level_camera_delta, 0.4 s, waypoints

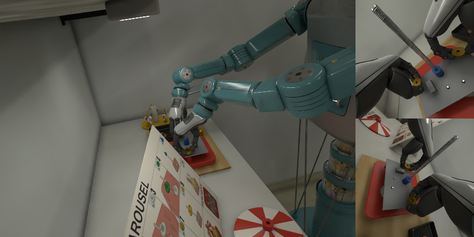R -47 460 816, 0 100 2, -45 2 -89, 18, tips 15 31 124, 24 64 125, 6 64 125. L -23 459 694, 0 100 0, 97 0 26, 19, tips 16 -30 124, 24 -64 125, 6 -64 125. Base. Camera 1338, -6 44 90, 99 13 0

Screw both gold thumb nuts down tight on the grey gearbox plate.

R499499499499582501485t501510497i499494499m501494498 L500500500500582499484t499491498i499504500m500505499 B500500500
